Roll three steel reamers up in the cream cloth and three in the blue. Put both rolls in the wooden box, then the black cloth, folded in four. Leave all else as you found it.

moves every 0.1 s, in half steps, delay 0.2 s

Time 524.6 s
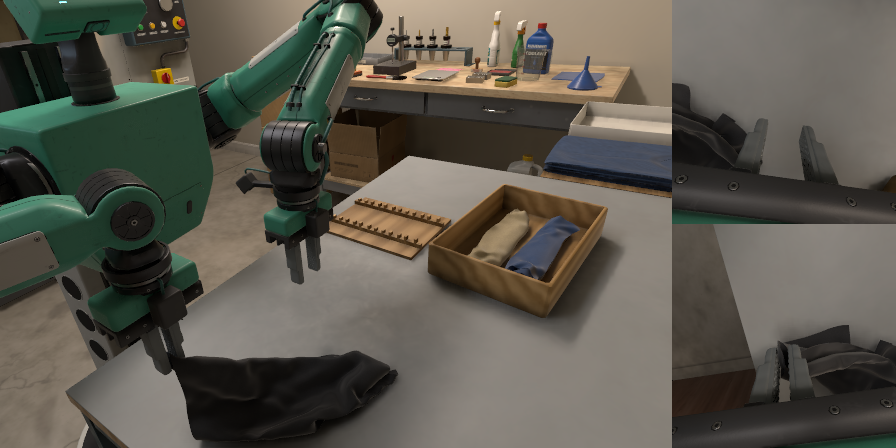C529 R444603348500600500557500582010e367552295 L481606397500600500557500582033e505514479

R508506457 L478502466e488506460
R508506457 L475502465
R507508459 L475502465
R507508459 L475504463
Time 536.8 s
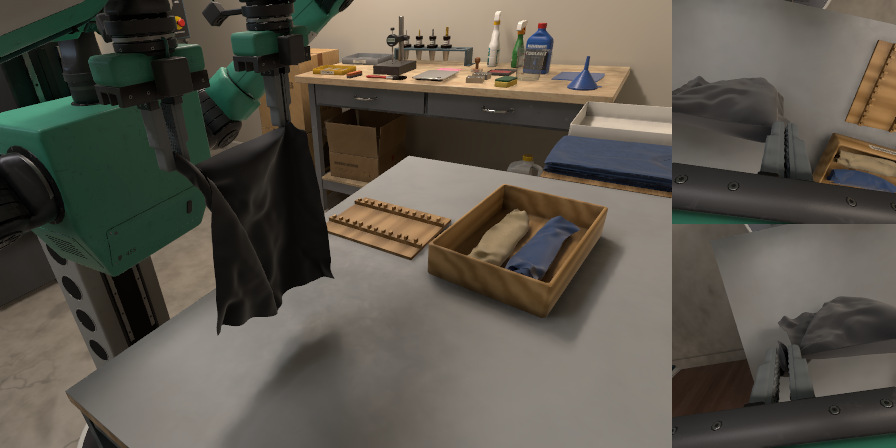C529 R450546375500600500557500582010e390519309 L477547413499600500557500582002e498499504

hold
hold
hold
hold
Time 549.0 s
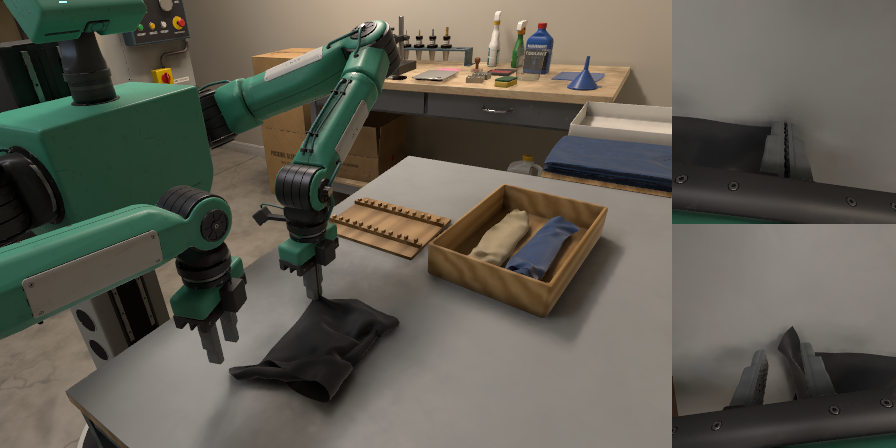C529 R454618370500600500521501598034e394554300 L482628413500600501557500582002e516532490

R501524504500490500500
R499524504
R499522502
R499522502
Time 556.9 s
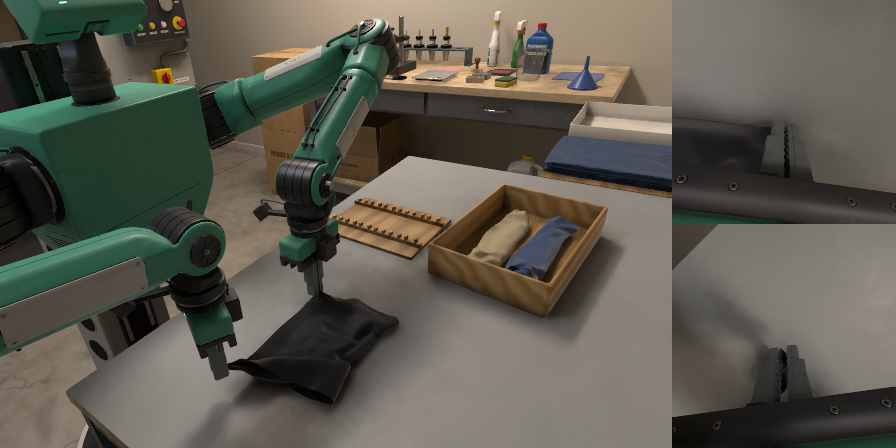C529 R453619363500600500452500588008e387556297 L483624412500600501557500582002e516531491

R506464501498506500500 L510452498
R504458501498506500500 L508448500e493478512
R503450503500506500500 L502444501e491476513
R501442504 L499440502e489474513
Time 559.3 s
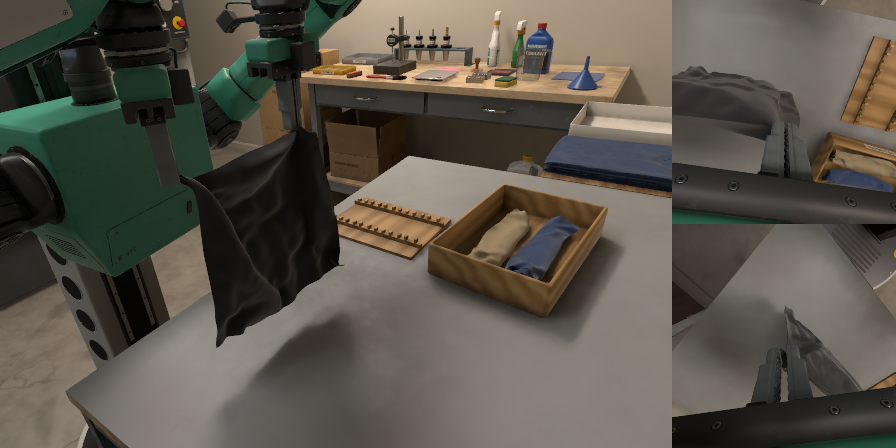C529 R449545369500600500466500594008e387522307 L480546417500600500557500582002e499501508

R497490503 L497490503
L499496502
hold
hold
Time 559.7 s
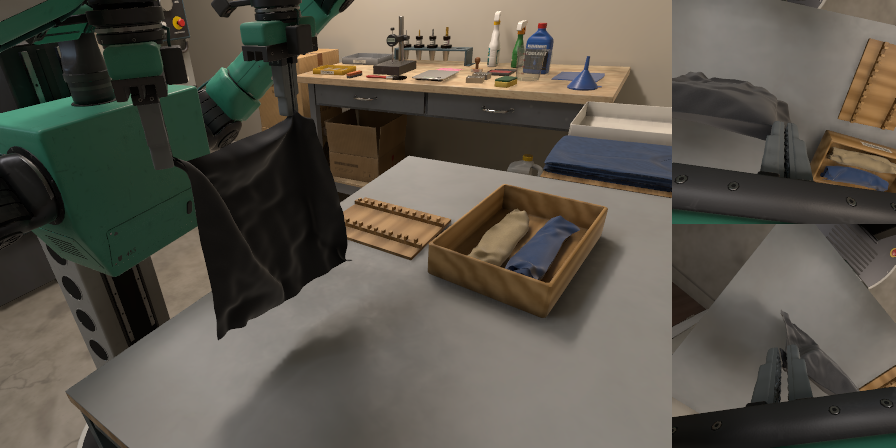C529 R449543370500600500467500594008e387521308 L480545418500600501557500582002e498499508

R499498502
hold
hold
hold
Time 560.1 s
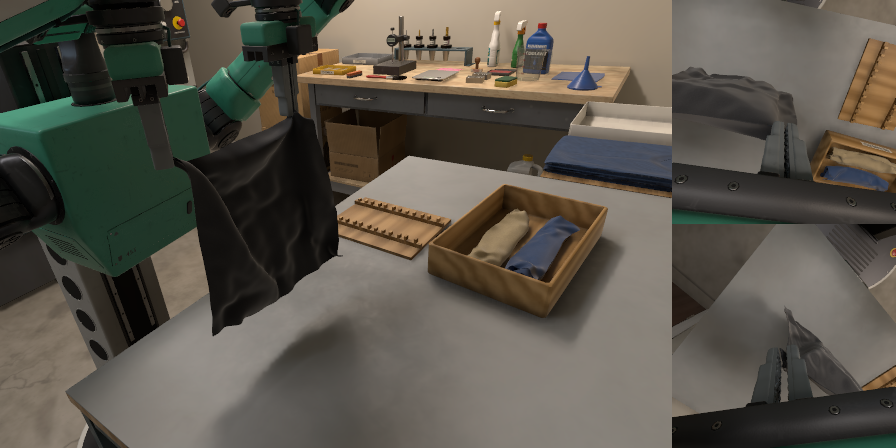C529 R449543370500600500467500594008e387521308 L480545418500600501557500582002e498499508

hold
hold
hold
hold
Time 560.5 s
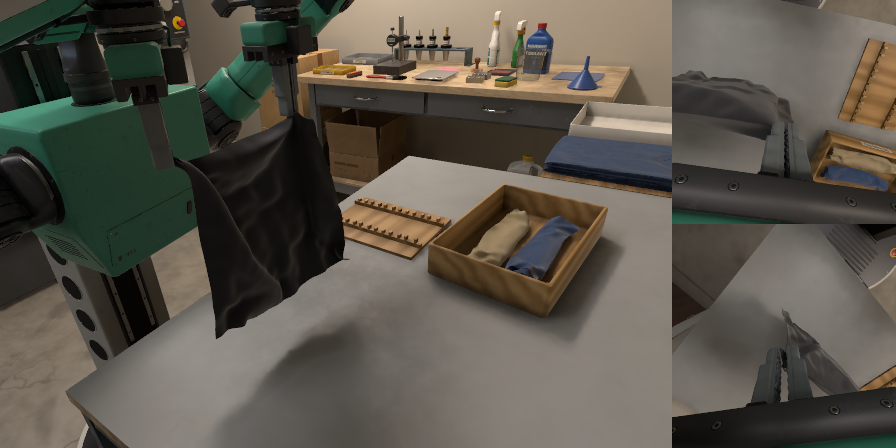C529 R449543370500600500467500594008e387521308 L480545418500600501557500582002e498499508

hold
hold
hold
hold
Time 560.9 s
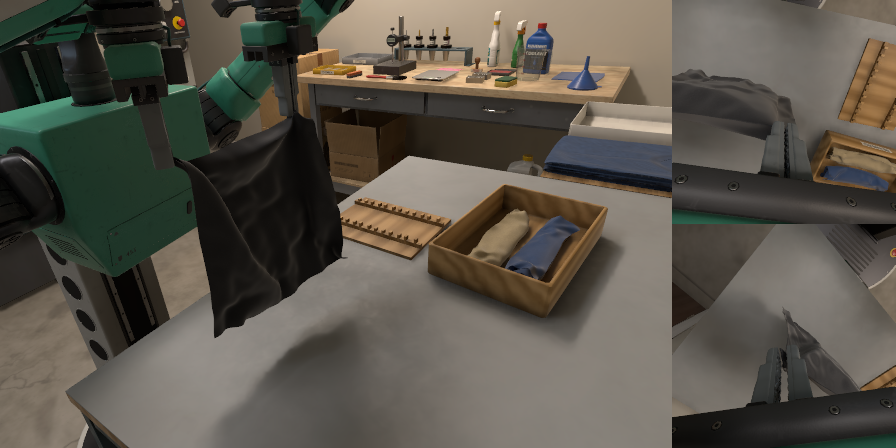C529 R449543370500600500467500594008e387521308 L480545418500600501557500582002e498499508

hold
hold
hold
hold
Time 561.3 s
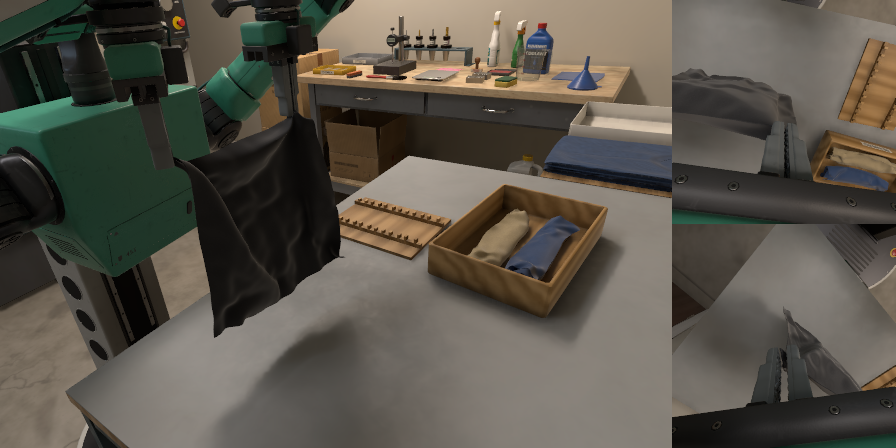C529 R449543370500600500467500594008e387521308 L480545418500600501557500582002e498499508

hold
hold
hold
hold
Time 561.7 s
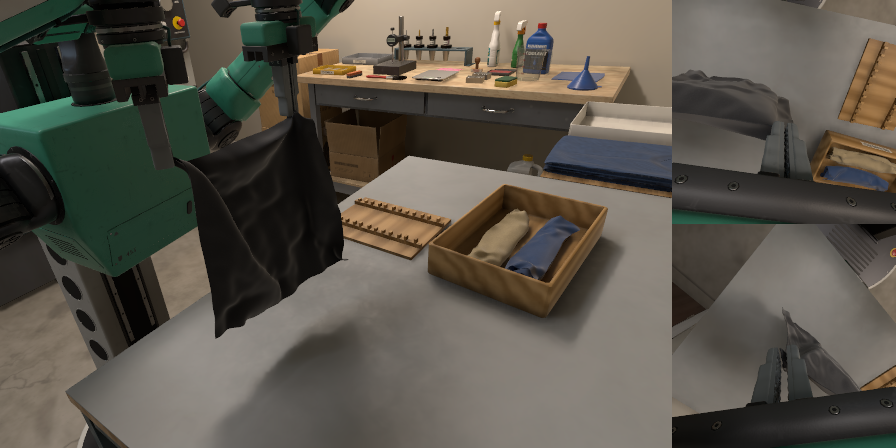C529 R449543370500600500467500594008e387521308 L480545418500600501557500582002e498499508

hold
hold
hold
hold
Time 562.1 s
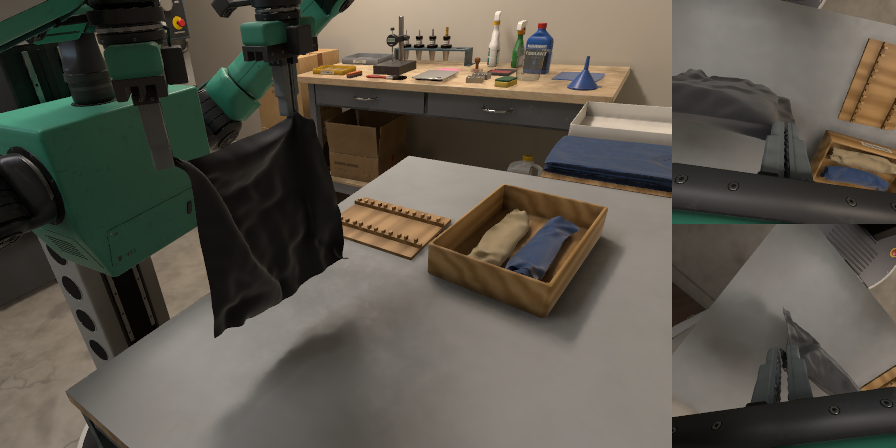C529 R449543370500600500467500594008e387521308 L480545418500600501557500582002e498499508

hold
hold
hold
hold
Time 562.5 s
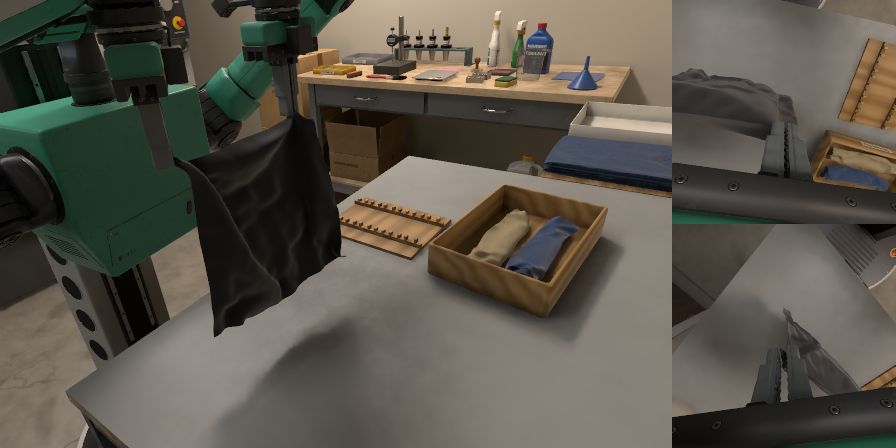C529 R449543370500600500467500594008e387521308 L480545418500600501557500582002e498499508

hold
hold
hold
hold
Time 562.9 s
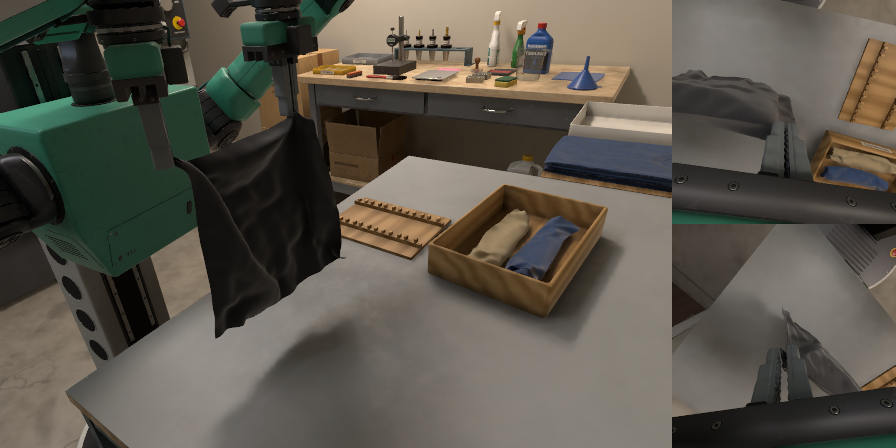C529 R449543370500600500467500594008e387521308 L480545418500600501557500582002e498499508

hold
hold
hold
hold
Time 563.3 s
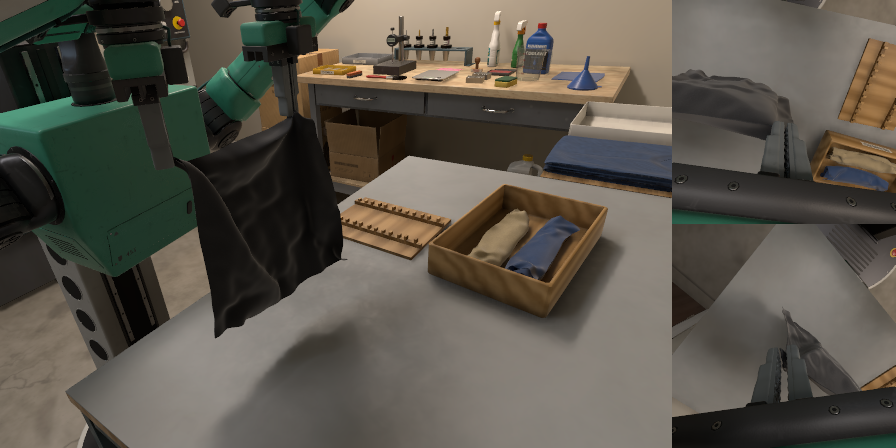C529 R449543370500600500467500594008e387521308 L480545418500600501557500582002e498499508

hold
R498498500
R496498499
R495498497500502500500e494496499
R495498497
R495498497500504500500
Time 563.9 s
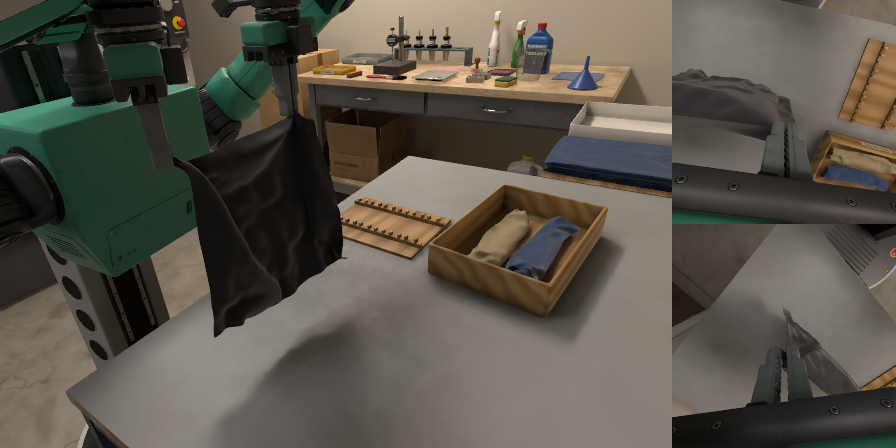C529 R449543369500600500467500594008e386521308 L480545418500600501557500582002e498499508

R493498497
R493498497500502500500
R495498495500502500500
R495498495500504500500
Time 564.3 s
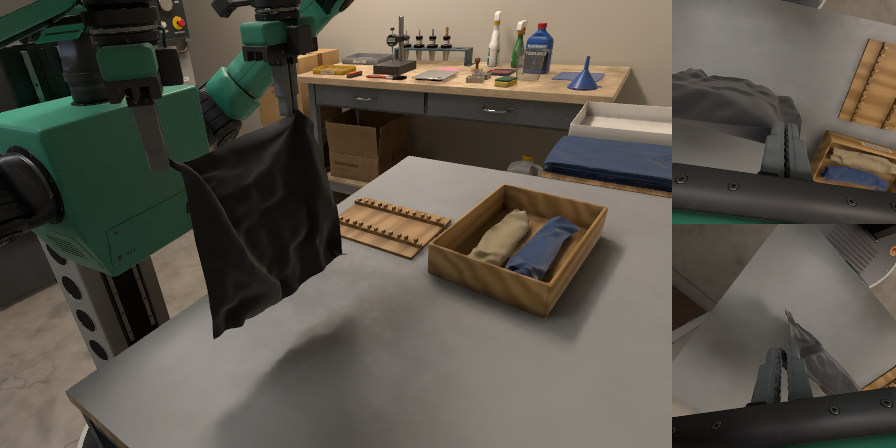C529 R448543368500600500469500595008e385521307 L480545418500600501557500582002e498499508

R495498495
R499498502500500500500
hold
hold
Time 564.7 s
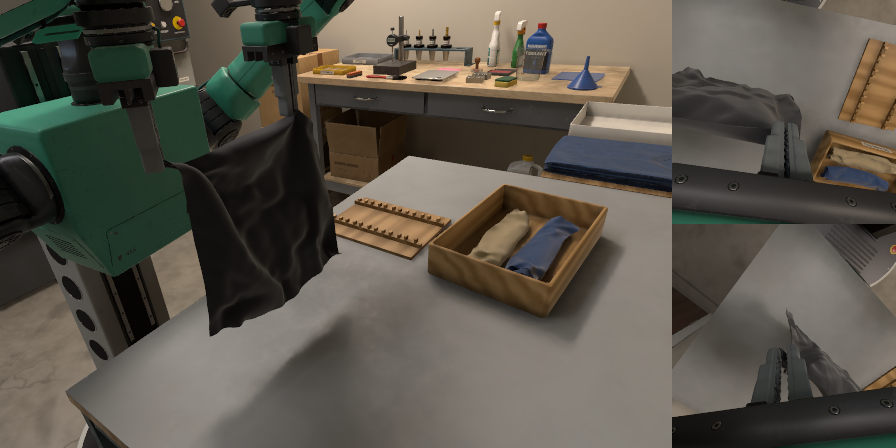C529 R447543367500600500470500596008e384521307 L480545418500600500557500582002e498499508

hold
hold
hold
hold
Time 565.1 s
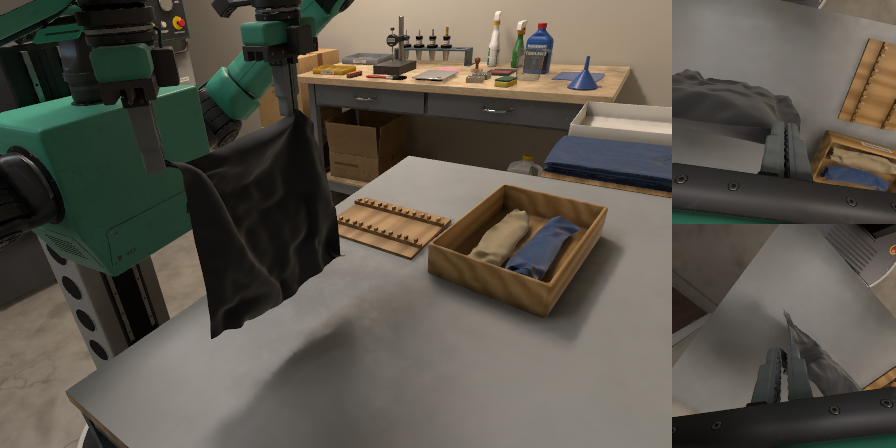C529 R448543367500600500470500595008e385521307 L480545418500600501557500582002e498499508

hold
hold
hold
hold
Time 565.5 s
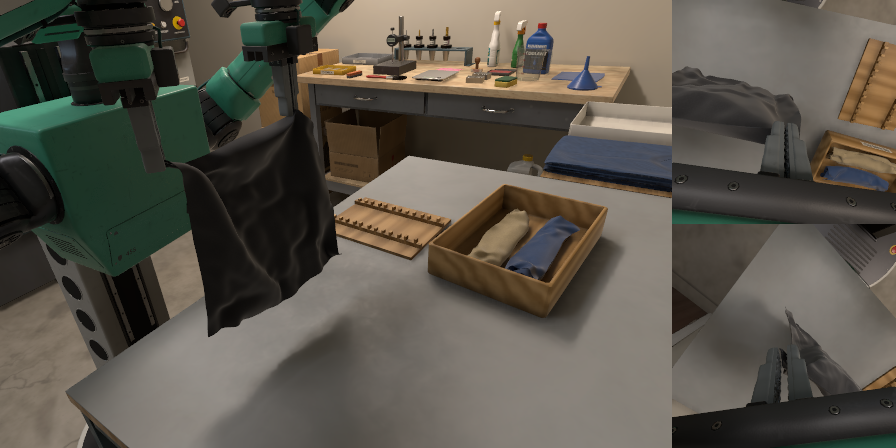C529 R448543367500600500470500595008e385521307 L480545418500600501557500582002e498499508

hold
hold
hold
hold
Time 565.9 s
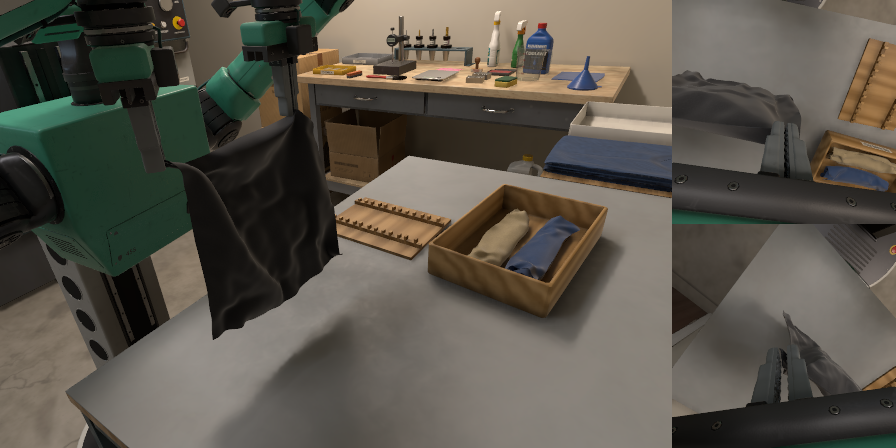C529 R448543367500600500470500595008e385521307 L480545418500600501557500582002e498499508

hold
hold
hold
hold
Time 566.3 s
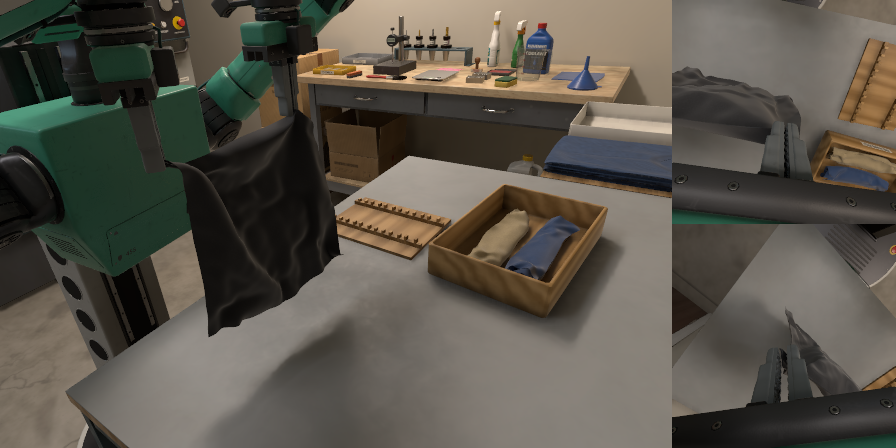C529 R448543367500600500470500595008e385521307 L480545418500600501557500582002e498499508

hold
hold
hold
hold
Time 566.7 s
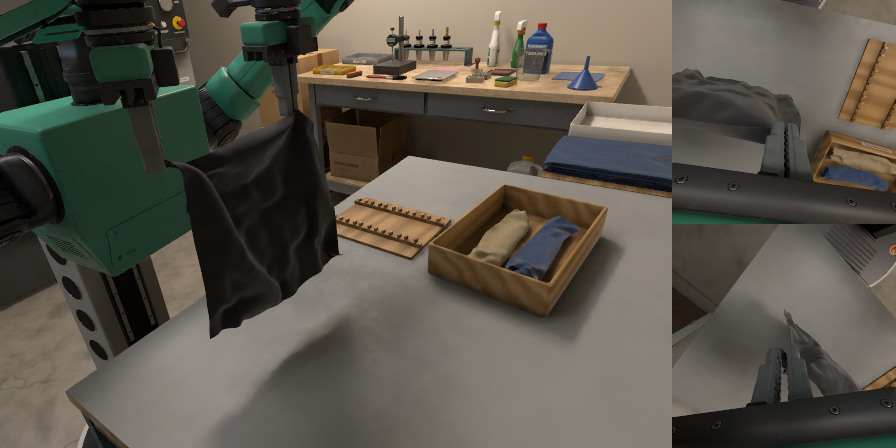C529 R448543367500600500470500595008e385521307 L480545418500600501557500582002e498499508

R499506502498504500500 L500506502
R500516502498506500500 L502516500
R506530499500508498500 L505530497
R509544496500512498500 L509542494
R513552493500514500500 L514552490
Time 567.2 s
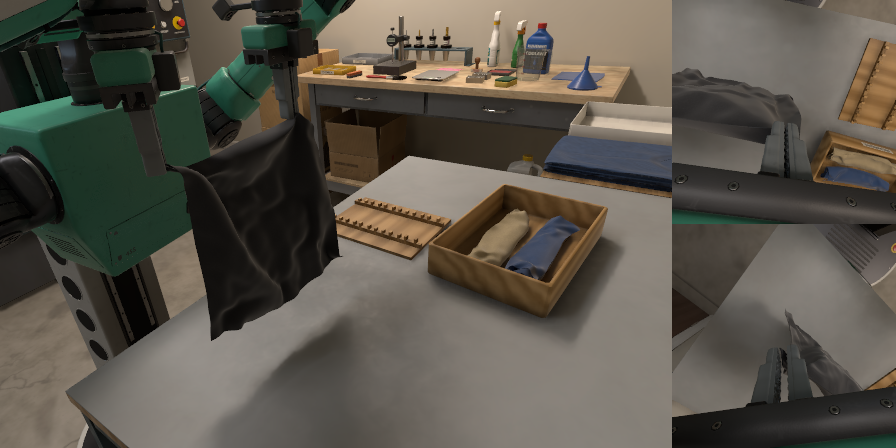C529 R448546367500600500473500596008e385523306 L480547417500600501557500582002e499501508

R520558489500514500500e506522492 L520558487e518522488
R527556483498510500500e506522492 L527558483e517522484
R530550480e510524491 L532550480
R536548477500502500500e515526492 L538548477
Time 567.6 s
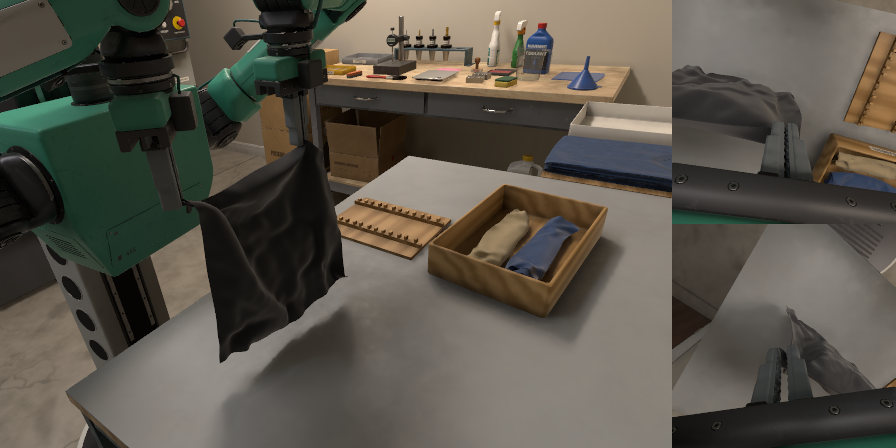C529 R453559364500600499483501599008e386527304 L485560414500600501557500582002e503505505

R541544472 L541546472
R542542469 L543544471
R540540470 L543540471
R541538472 L543538473
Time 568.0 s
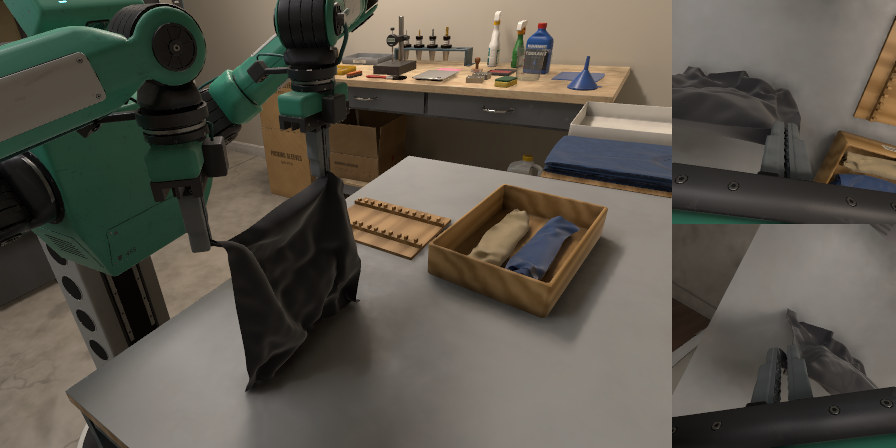C529 R462569358499600500484500599008e389533303 L494571408499600501557500582002e507511500

R541538472 L543538473
R543538471e519516502 L541540472e511524469
R542538469 L541538472e509524469
R540540470 L543538471e509526469
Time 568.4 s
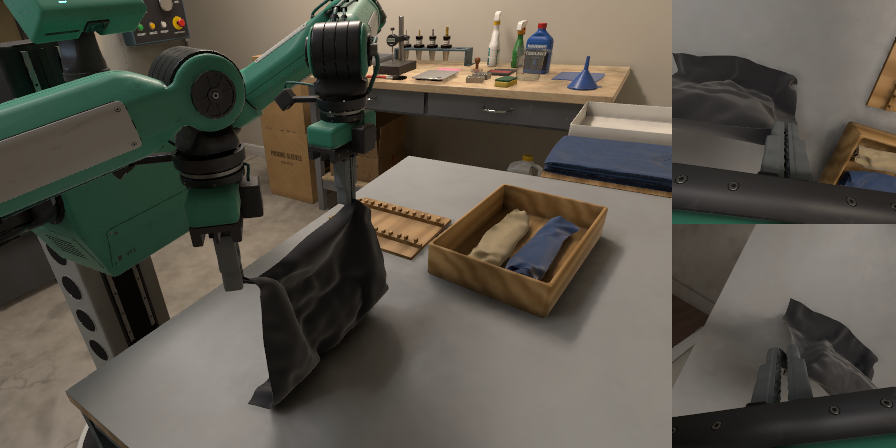C529 R470577352499600500484500599008e393537303 L502579402499600501557500582002e510517494

R539538472 L541540474
R539538472 L541540474
R539538472 L541540474
R539538474 L539538474
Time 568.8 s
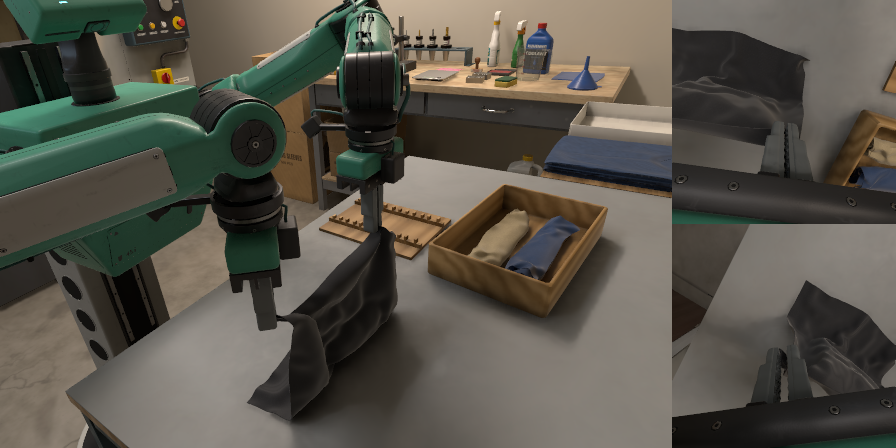C529 R479586345499600500484500599008e397542303 L512588396499600501557500582002e512522488

R537536475 L538538477
R535536475 L536536479e505528468
R533534476 L534534480e503526469
R528532479 L530530480e501524471
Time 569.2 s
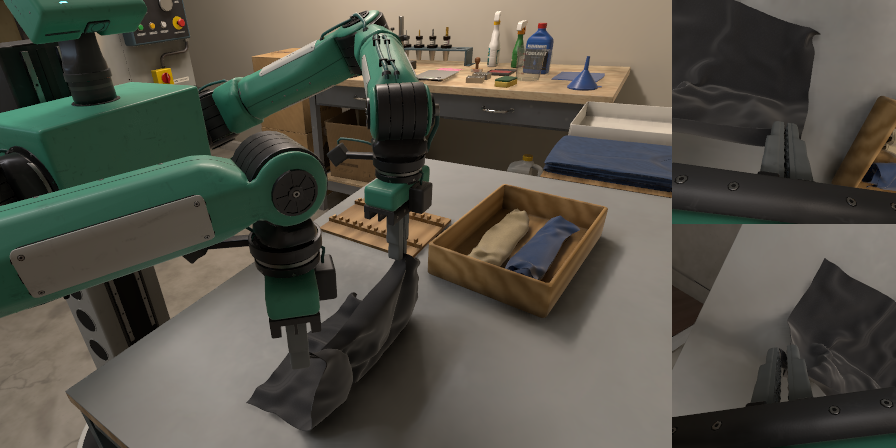C529 R489595339500600500484500599008e402546304 L521598389499600501557500582002e513529481

R524526482 L525528484
R518518488 L518518490
R509508496 L511510495
R502502500
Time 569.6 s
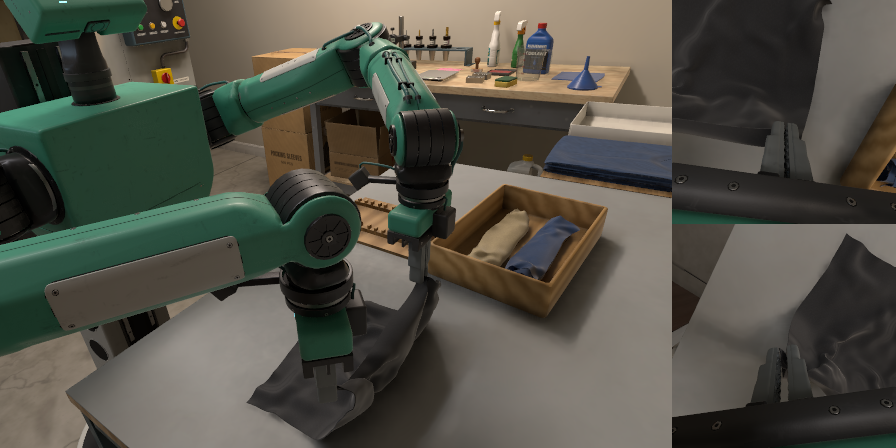C529 R494601335500600500484500599008e405549305 L526603385499600501557500582002e514533477

hold
hold
hold
R497498505 L495498505
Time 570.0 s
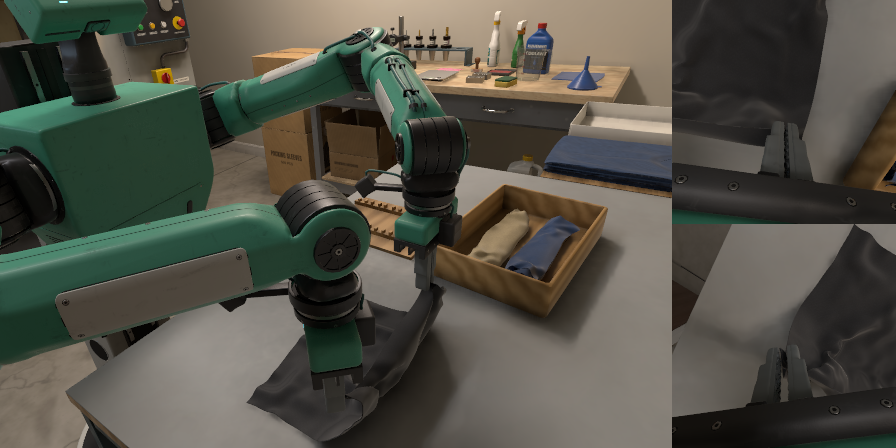C529 R495602334500600500484500599008e406549305 L527604385500600500557500582002e514534476

R492496510 L492498510
R482496519 L483498516
R473498527 L475498524
R469500532e491498496 L468500528
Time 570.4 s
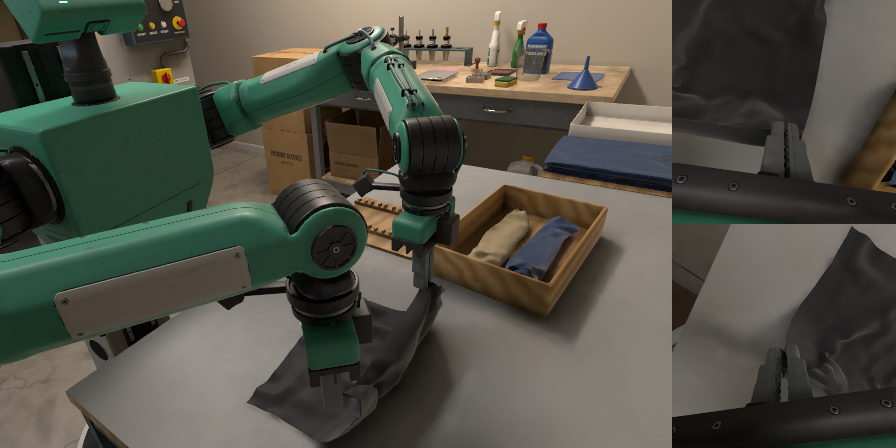C529 R493602336500600500484500599008e405549304 L526604386500600500557500582002e514533478

R465502535e486496495 L462502532
R461506534e484500494 L460506532
R459512534e484506492 L460510532
R458514532e484506492 L458514531
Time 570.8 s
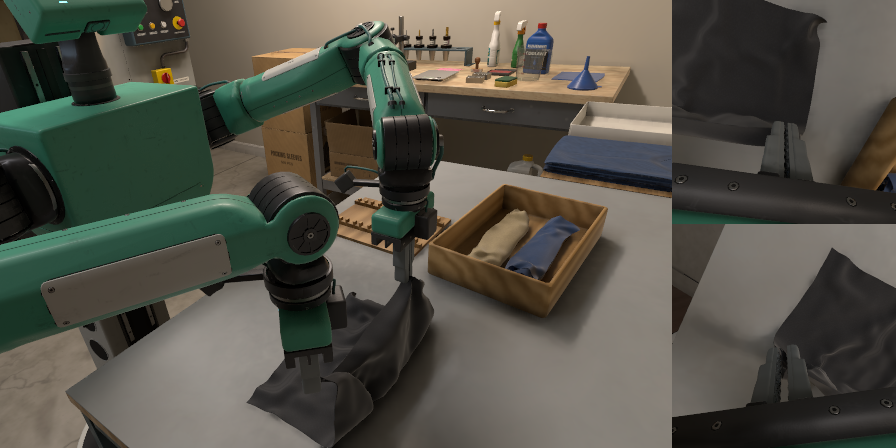C529 R485604344500600499484501599008e401548303 L517606393500600500557500582002e515531484

R460518530 L460518530
R461522528 L462522530
R463524527 L463524525e502502510
R465528525 L465528525e502502508
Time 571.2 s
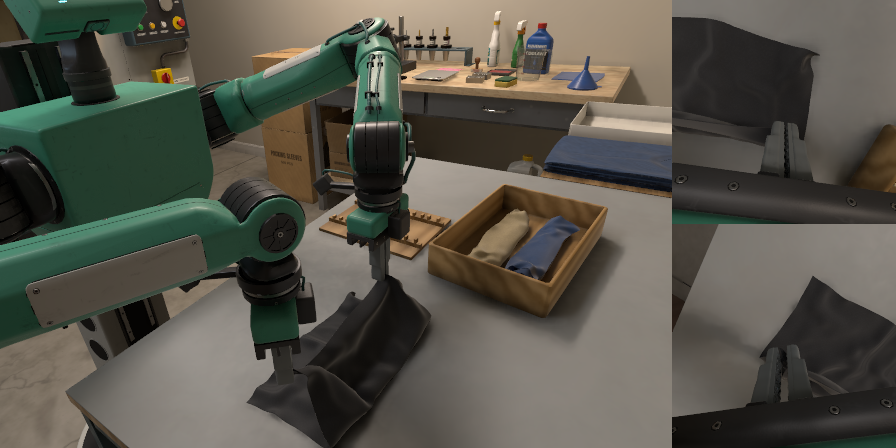C529 R477608350500600499484501599008e397550301 L509610399500600500557500582002e516531489

R466530522 L468528522e504508507
R472530521 L472530521e503508505
R476530520 L476532518e504512501
R479530517 L479532515e506516501
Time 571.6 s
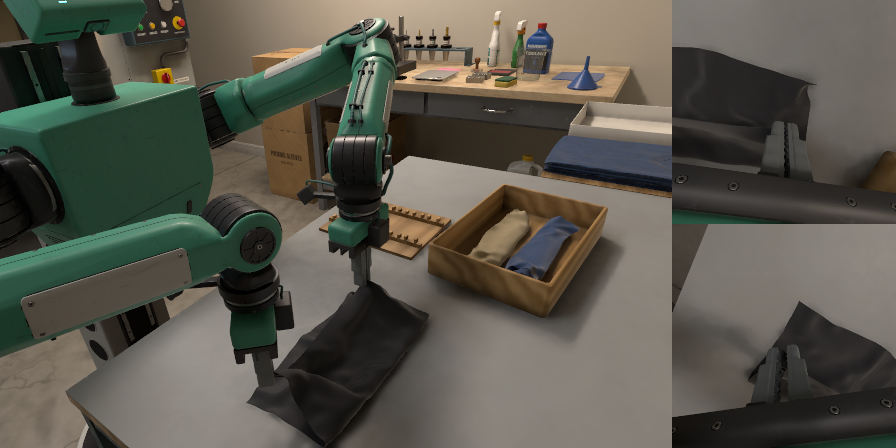C529 R471614354500600499484501599008e395553300 L503616403500600500557500582002e516531491

R482530512 L483532514e506516499
R486528510 L486528511
R488524509 L488524509
R492516508 L491516506
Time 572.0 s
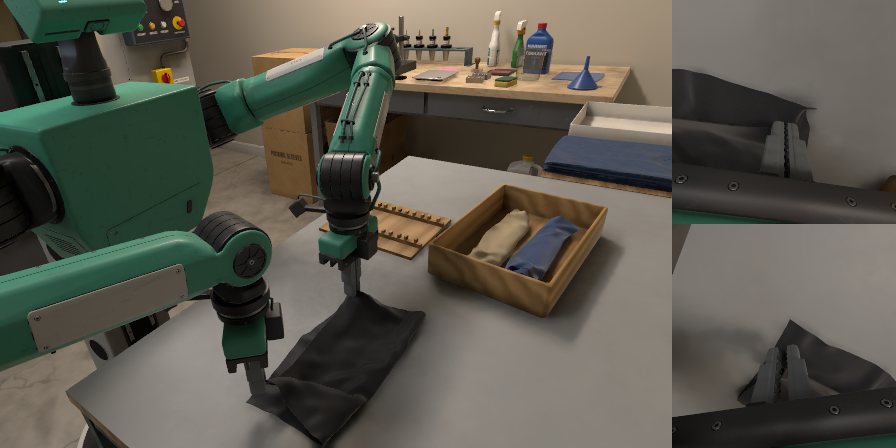C529 R467621356500600499484501599008e394556299 L499623406500600501557500582002e517534491

R493510506 L495508505
L497504505
hold
hold
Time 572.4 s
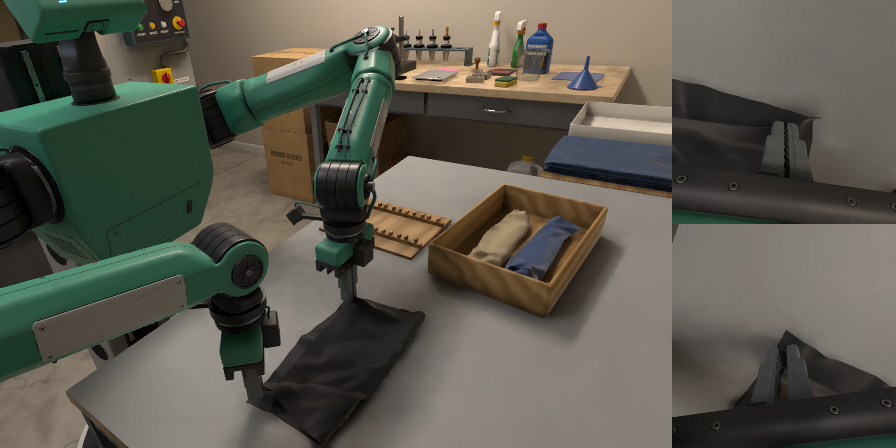C529 R466624357500600499484501599008e394557299 L498626407500600500557500582002e517535491

hold
R497500505 L499500502
R496502507 L497502505
R493506512 L494508510
R489510515 L493512514
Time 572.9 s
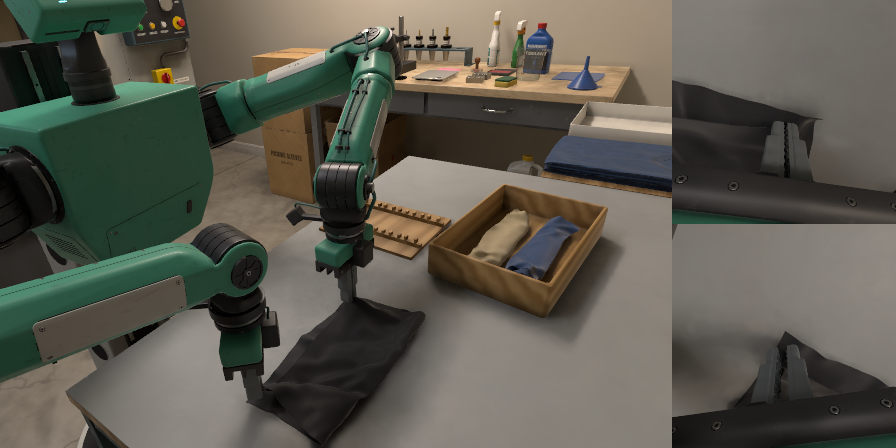C529 R466624358500600499484501599008e394557299 L498626407500600501557500582002e517535491

R487512515 L493512514
R491510513 L494512510500500500510
R494508510 L497510507500500500504
R497506505500498500508 L501508506500500500506
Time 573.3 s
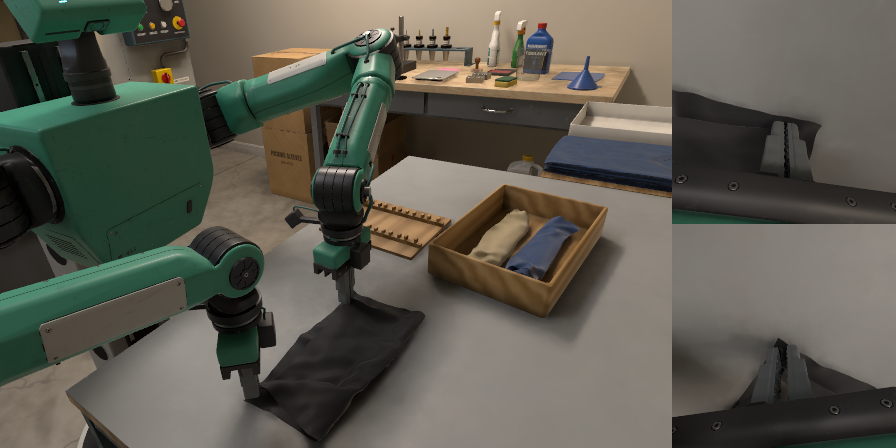C529 R463627360500600499484501599008e394558299 L497629409499600501557500582012e518536492

R499504502 L504504507
R498500500500500500514 L505500511500500500514
L505498513
R500496502500500498514 L507498513500500500512
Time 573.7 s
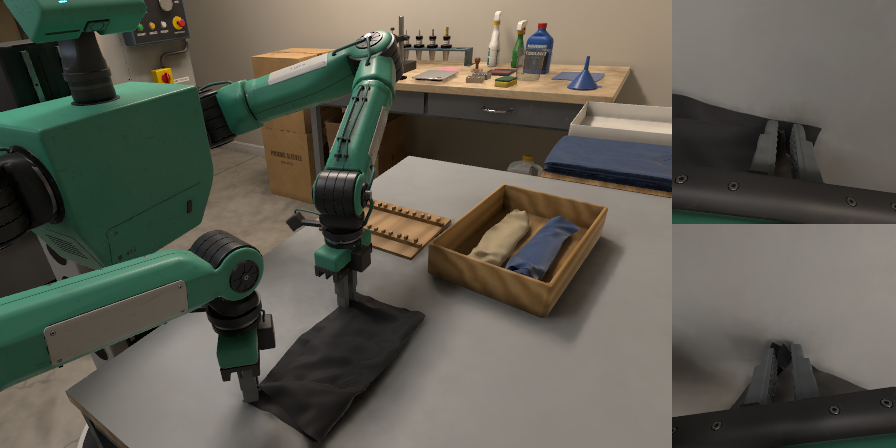C529 R463628361500600499484501599029e395559299 L498630411499600501557500582027e518537493

R500496502 L507498513
R499494502500500500507 L507498513500500500507
R498486500 L505490511e498492509
R498478499 L505480511
